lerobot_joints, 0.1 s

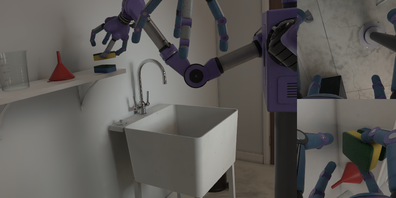R joints 63 -14 84 14 -122 -82, 816 -214 775, 73 -24 -64, -21 81 -55, 82, tips 0 -49 179, 53 0 179, 0 53 179, -49 0 179. L joints 45 112 128 -91 122 -78, 321 368 805, 22 -12 -97, 25 -95 18, 195, tips 0 110 179, 110 0 179, 0 -110 179, -110 0 179. Camera 159 1131 839, 31 -92 -22, -95 -30 -9
{"right_j1.pos": 62.8, "right_j2.pos": -14.1, "right_j3.pos": 83.8, "right_j4.pos": 13.8, "right_j5.pos": -121.5, "right_j6.pos": -81.9, "right_grip.pos": 42, "right_thumb_x.pos": 0.0, "right_thumb_y.pos": -49.1, "right_thumb_z.pos": 178.5, "right_index_x.pos": 52.9, "right_index_y.pos": -0.2, "right_index_z.pos": 179.4, "right_middle_x.pos": -0.1, "right_middle_y.pos": 52.7, "right_middle_z.pos": 179.4, "right_ring_x.pos": -49.0, "right_ring_y.pos": 0.0, "right_ring_z.pos": 179.1, "left_j1.pos": 44.6, "left_j2.pos": 111.6, "left_j3.pos": 128.2, "left_j4.pos": -90.5, "left_j5.pos": 121.9, "left_j6.pos": -78.3, "left_grip.pos": 100, "left_thumb_x.pos": 0.0, "left_thumb_y.pos": 109.8, "left_thumb_z.pos": 178.8, "left_index_x.pos": 109.9, "left_index_y.pos": 0.0, "left_index_z.pos": 178.8, "left_middle_x.pos": 0.0, "left_middle_y.pos": -109.9, "left_middle_z.pos": 178.8, "left_ring_x.pos": -109.9, "left_ring_y.pos": 0.0, "left_ring_z.pos": 178.8}

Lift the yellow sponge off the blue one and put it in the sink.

{"right_j1.pos": 64.1, "right_j2.pos": -14.5, "right_j3.pos": 86.3, "right_j4.pos": 16.5, "right_j5.pos": -127.0, "right_j6.pos": -80.1, "right_grip.pos": 42, "right_thumb_x.pos": 0.0, "right_thumb_y.pos": -49.4, "right_thumb_z.pos": 178.5, "right_index_x.pos": 53.3, "right_index_y.pos": 1.8, "right_index_z.pos": 180.2, "right_middle_x.pos": 1.6, "right_middle_y.pos": 52.9, "right_middle_z.pos": 179.5, "right_ring_x.pos": -49.8, "right_ring_y.pos": 0.0, "right_ring_z.pos": 179.2, "left_j1.pos": 44.5, "left_j2.pos": 111.7, "left_j3.pos": 128.2, "left_j4.pos": -90.3, "left_j5.pos": 121.7, "left_j6.pos": -78.3, "left_grip.pos": 100, "left_thumb_x.pos": 0.0, "left_thumb_y.pos": 109.8, "left_thumb_z.pos": 178.8, "left_index_x.pos": 109.9, "left_index_y.pos": 0.0, "left_index_z.pos": 178.8, "left_middle_x.pos": 0.0, "left_middle_y.pos": -109.9, "left_middle_z.pos": 178.8, "left_ring_x.pos": -109.9, "left_ring_y.pos": 0.0, "left_ring_z.pos": 178.8}
